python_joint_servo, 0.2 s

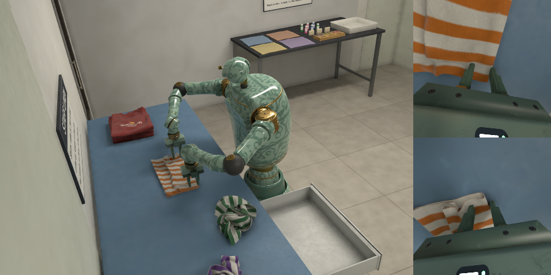R joints 100 37 -107 105 -118 81 -45, 486 -145 816, 1 8 -100, -100 0 -1, 34. L joints 89 40 -93 108 -129 93 -50, 474 150 815, 0 -8 -100, -100 1 0, 34. Torso joints 247. Base. Camera 782 1626 1986, -23 -83 -51, -94 32 -9
right.servo_j([1.747, 0.651, -1.863, 1.834, -2.059, 1.418, -0.783])
right.gripper.move(0.034)
left.servo_j([1.558, 0.704, -1.628, 1.882, -2.247, 1.624, -0.871])
left.gripper.move(0.034)
torso.move(0.247)
base.move(0.000, 0.000, 0.000)

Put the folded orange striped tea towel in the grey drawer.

right.servo_j([1.742, 0.648, -1.864, 1.827, -2.062, 1.413, -0.783])
left.servo_j([1.551, 0.704, -1.631, 1.876, -2.250, 1.617, -0.873])
